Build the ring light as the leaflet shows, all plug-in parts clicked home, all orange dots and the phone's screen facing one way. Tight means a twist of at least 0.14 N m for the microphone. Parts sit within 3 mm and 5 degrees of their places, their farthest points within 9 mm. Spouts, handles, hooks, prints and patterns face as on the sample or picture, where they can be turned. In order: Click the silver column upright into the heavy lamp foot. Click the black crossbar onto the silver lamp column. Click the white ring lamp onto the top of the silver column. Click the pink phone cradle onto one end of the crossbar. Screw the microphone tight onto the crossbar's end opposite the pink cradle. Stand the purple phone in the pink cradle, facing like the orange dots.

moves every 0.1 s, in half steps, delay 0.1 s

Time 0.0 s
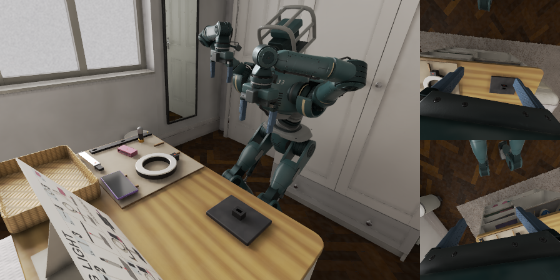C527 R516564537500600500560500420110e499522609 L541576431500600500560500420110e614535442

hold
B503502503
B511506510
B522513519
B534520529
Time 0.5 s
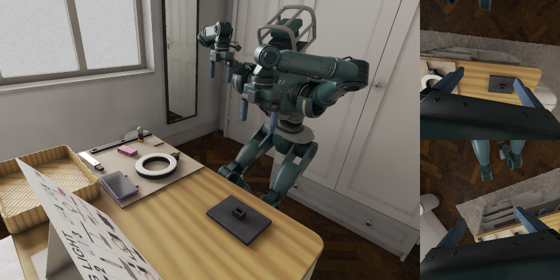C527 R515564534500600500562500421110e498522607 L542576428500600500561500421110e615535441

B543526537
B550530544
B554533548
B556535550
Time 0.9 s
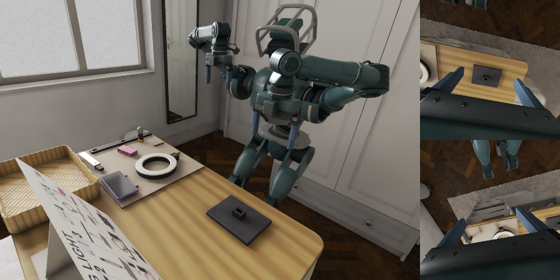C527 R511564504500600500570500428110e487522578 L550576402500600500570500428110e620535425

B556535550
B554533548
B548530543
B541525537
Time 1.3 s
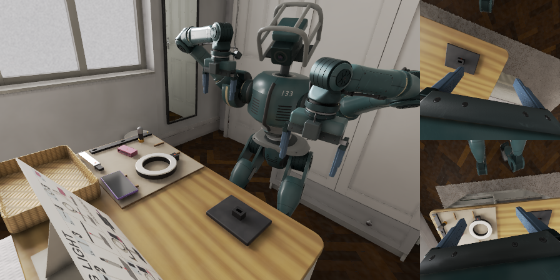C527 R511564470500600500578500438110e477522535 L562576373500600500578500438110e631535403

B532520529
B522513520
B511506510
hold
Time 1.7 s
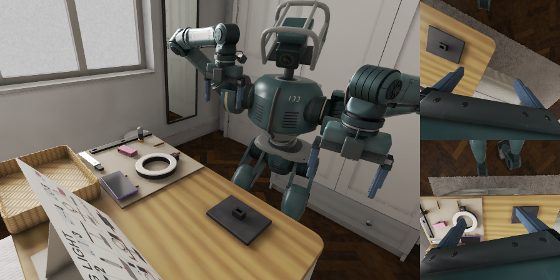C527 R513565446500600500584500445110e474522509 L573577355500600500584500445110e639535391

hold
hold
hold
hold
hold
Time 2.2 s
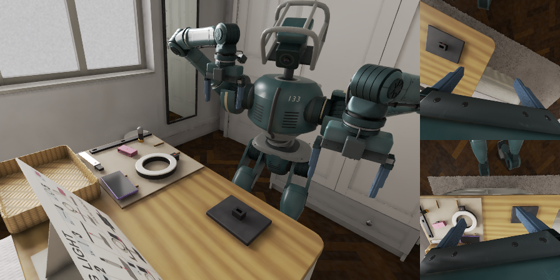C527 R514564446500600500584500446110e473522508 L574576355500600500584500445110e639535390

E496500
E476500
E447500
E421500
E414500
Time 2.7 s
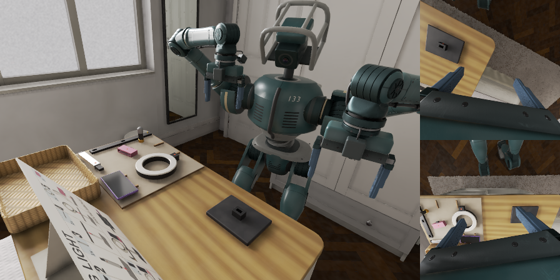C527 R514564446500600500584500446110e473522507 L574576355500600500584500445110e639535390

E430500
hold
hold
hold
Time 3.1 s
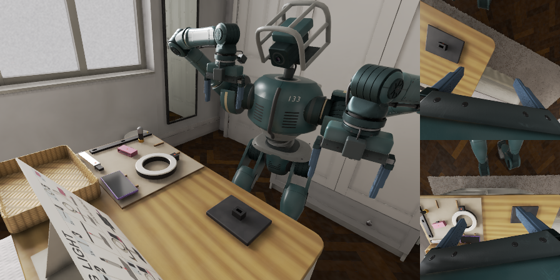C527 R514564446500600500584500446110e473522507 L574576355500600500584500445110e639535390

hold
hold
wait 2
R490504500500502500460 L500502500502500501500
R474508501500506503460 L502502501505498504500
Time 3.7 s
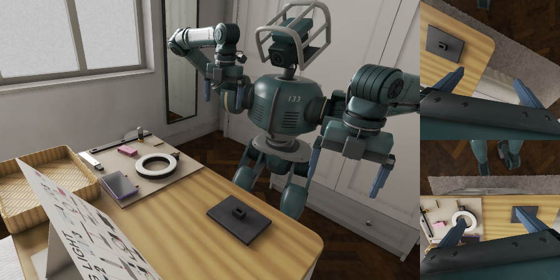C527 R513564446500600500584500446110e473522507 L574576355500600500584500445110e639535390

R447514500500514507460 L500506503510496510500
R426520499499524512460 L502510504518492516500
R406524499499532514460e483516525 L504516505527488523500
R396528498499538517464e486514525 L502520507535486529500
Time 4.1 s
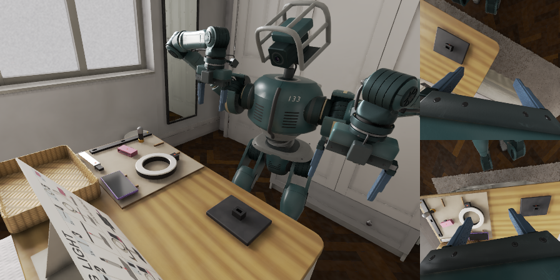C527 R501568446495600500576504435075e471525510 L574578355491599509585513449110e641538389

R390530499500542520500e487516520 L504522508541484536500
R387532500499544522500e486518515 L504520508545482540500
R388532498499542522500e487516510 L505520506547480541500
R388530498499542522500e488516506 L505520506547480544500
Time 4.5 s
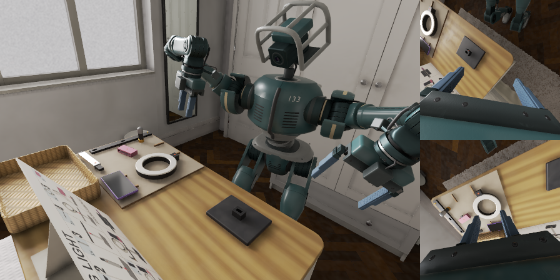C527 R478574446482598504552513416044e467529514 L575582357464586535582547469110e649547387

R390532499499542522500e490516500 L508520506549480545500
R390534499496542522500e490516497 L508516503550480543500
R390534499496542522500e492514491 L506514502548480542500
R390534499496542522500e492514484 L506514502548480542500
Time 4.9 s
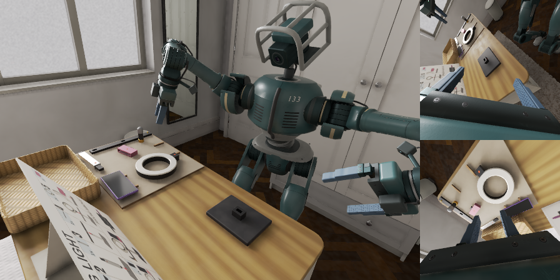C527 R455581446469595510522517404044e465532515 L576586358435554553565576502110e659560387

R391536498497542520500e493514477 L510514500548480542500
R392536496496542522500e487526470 L511512498547480541500
R394538497496542522500e484536468 L511512496542482537500
R394540500496542522500e486538462 L511512496539484535500
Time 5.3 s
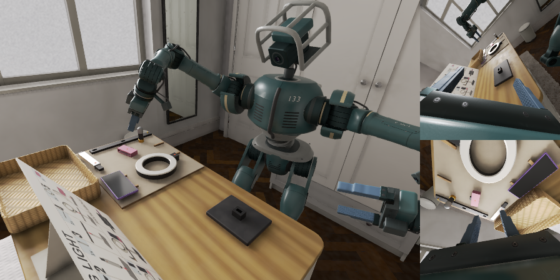C527 R433589446460589519490516402044e463536510 L579589358417513554537585538110e666570389

R396542498496540522500e487542458 L508506496531488529500
R397544497497540523500e490546450 L507504498523492520500
R400548496495540524500e491552443 L503502500513494512500
R405552496495540524500e497556438 L503504500507496508500
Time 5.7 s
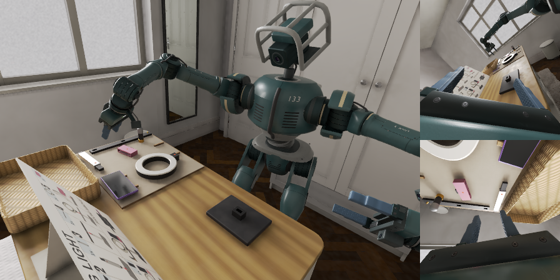C527 R413596446454584529462512408044e460545502 L580590357413489547520581556110e669577391

R418558498496536522500
R435558496497528518500
R460546497497518510500
R478530496498510506500
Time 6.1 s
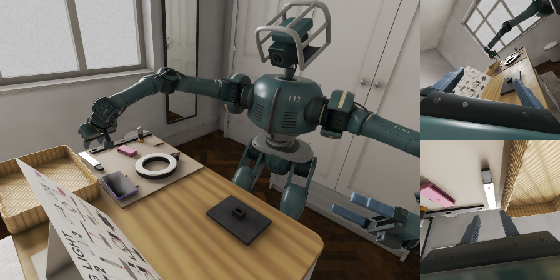C527 R395609447451577541438502422044e461556489 L580591357412484545516580559110e669577391

R492516497
hold
R501502498
hold
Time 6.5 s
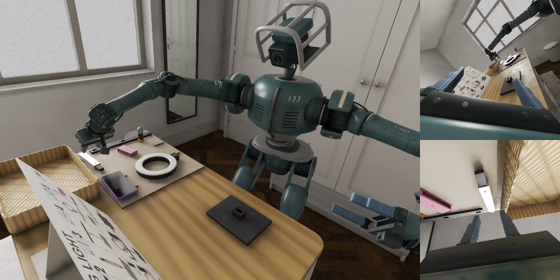C527 R393612446451577541436500424044e461560485 L580591357412484545516580558110e669577391

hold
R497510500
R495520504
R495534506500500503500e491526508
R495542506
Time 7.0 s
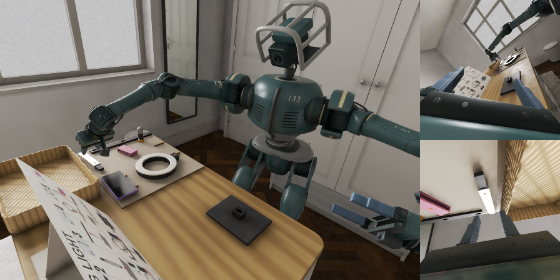C527 R393614447451577541436500423044e461561485 L580591357412484545516580558110e669577391

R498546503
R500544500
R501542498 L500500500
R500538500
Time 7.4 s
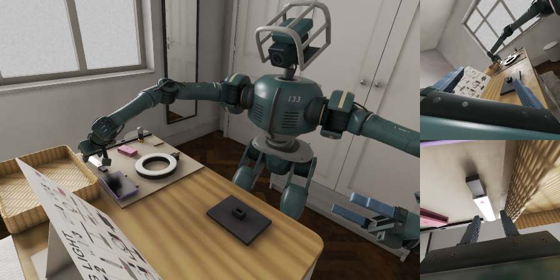C527 R392624447450576542436499424044e460566486 L580591357412484545516580558110e669577391

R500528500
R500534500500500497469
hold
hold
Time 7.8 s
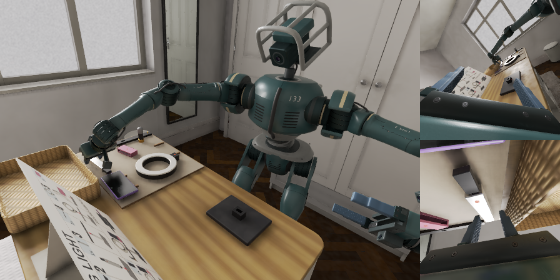C527 R393625448450575543435500424036e460568485 L581590357412484545516580558110e669577391

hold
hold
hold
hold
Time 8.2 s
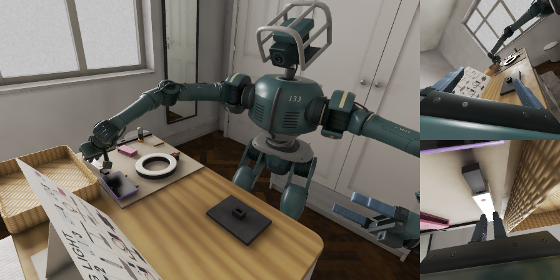C527 R393625448449575543435500424014e461568484 L581590357412484545516580558110e669577391

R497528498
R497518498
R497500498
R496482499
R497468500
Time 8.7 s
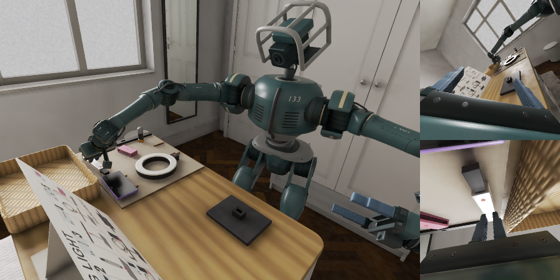C527 R393625447450575543435500424013e460568485 L581591357412484545516580558110e669578391

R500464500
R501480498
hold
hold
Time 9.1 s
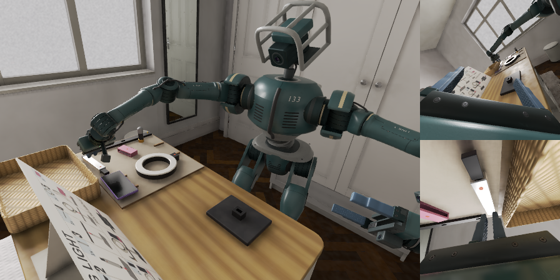C527 R392619447450576542436500424013e460565486 L580590357412484545516580558110e669577391

hold
R500504500500500500531
R500508500
R501512498
R501514498
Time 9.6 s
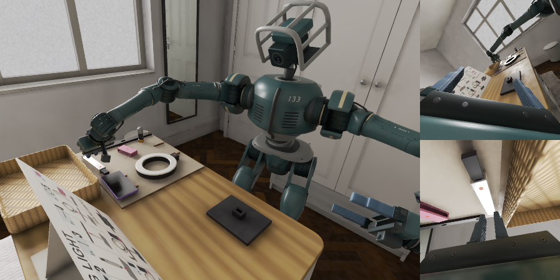C527 R392620447450576542436500424022e460565486 L580590357412484545516580558110e669577391

R501518498
R501522498
R501528498
R501532498498498499500
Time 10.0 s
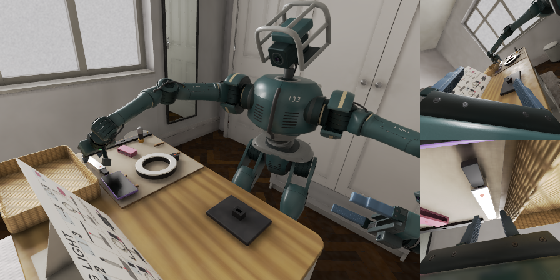C527 R393623447450576542435500424044e460567485 L580590357412484545516580558110e669577391

R500526500
R500518500500500500500
R500510500
hold
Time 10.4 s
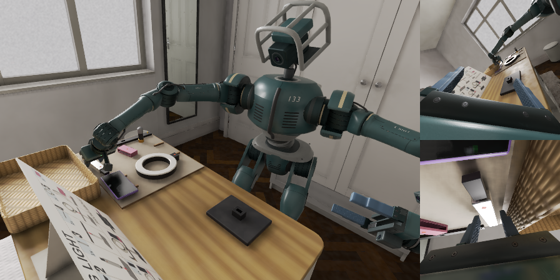C527 R393628447450576541436500423044e460569485 L580590357412484545516580558110e669577391

hold
R500500500500500500469
hold
hold
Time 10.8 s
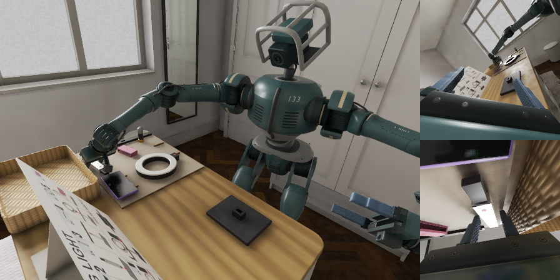C527 R393629447450576541436500423039e460570485 L580590357412484545516580558110e669577391

hold
hold
hold
R500498500
R500494500
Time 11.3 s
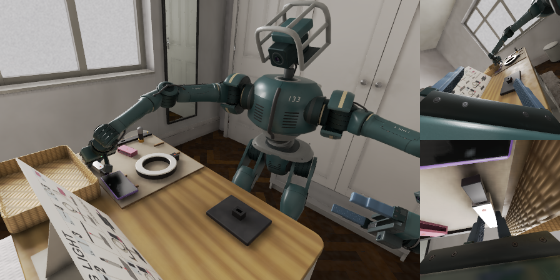C527 R393629447450576541436500423025e460570485 L580590357412484545516580558110e669577391

R500484500
R500468500
R500456500
R500458500
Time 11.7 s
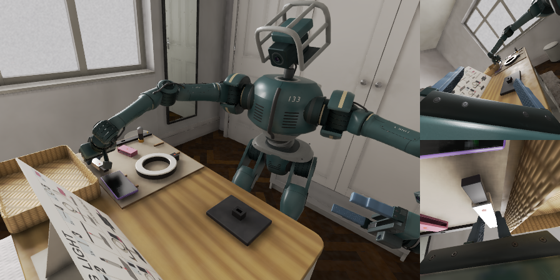C527 R393625447450576541436500423025e460568485 L580590357412484545516580558110e669577391

R500468500
R500482500
hold
hold
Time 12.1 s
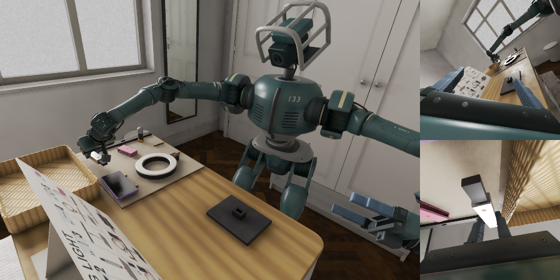C527 R393619447450576541436500423025e460565486 L580590357412484545516580558110e669577391

hold
R506490499
R514478495497502500500
R535462487489506502500
R557454478482512501500
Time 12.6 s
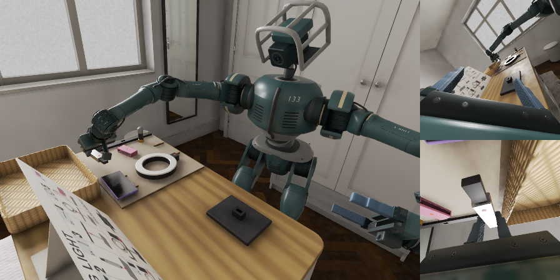C527 R394617446450577541436499424025e460563487 L580590357412484545516580558110e669577391

R579452469470518503500
R592458462463524502500
R602466459460528503500
R604470456459528501500e500472523
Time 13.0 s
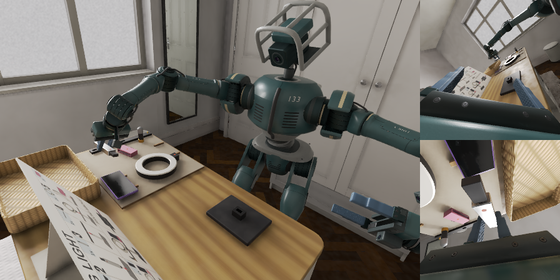C527 R411607439453584529426481436025e459556494 L580590357412484545516580558110e669577391

R607476456458528503500
R608478454459528501500
R606482453457530500500
R605482452458530498500
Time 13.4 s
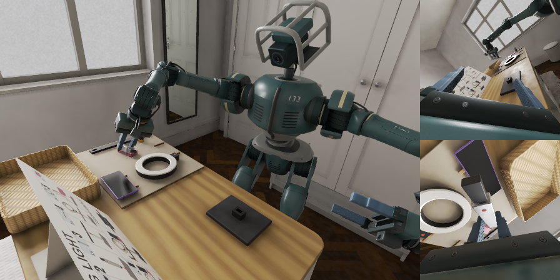C527 R431602431455588514417465457025e459552498 L580590357412484545516580558110e669577391

R606484453458528498500
R608486451458528498500
R608486451457528497500e513484477
R605488452457528497500e517482471
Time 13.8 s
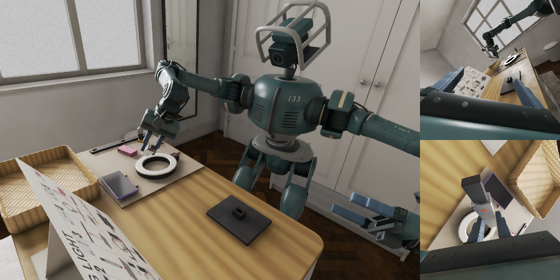C527 R456599419456590494411456491025e460550496 L580590357412484545516580558110e669577391

R605488452458528496500
R605490452458528496500
R606492450458530496500
R606492450459528494500
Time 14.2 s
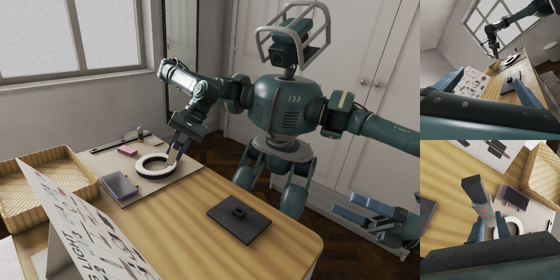C527 R478596409455586475411460522025e464547488 L580591357412484545516580558110e669577391

R604494449458528493500
R603494450458528493500
R603498450458528493500e555494431
R603500450458526493500e565494428
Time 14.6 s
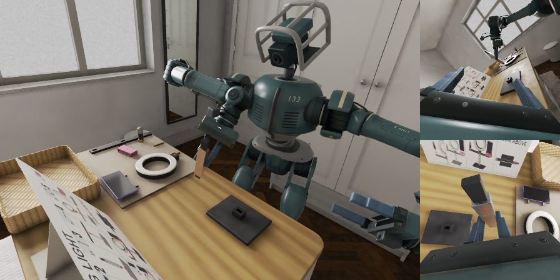C527 R497595400452579462416472547025e472546475 L580590357412484545516580558110e669577391

R599506450458524493500e569504429
R595510451460522493500e574510433
R580516458469518494500
R563522467479512494500
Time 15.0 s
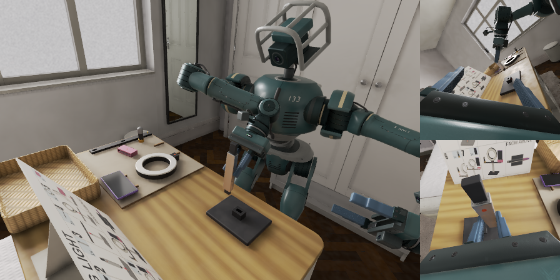C527 R517596389448568449425492566025e487546460 L580591357412484545516580558110e669577391

R539524479490506497500
R518522489
R505516496
R501512498
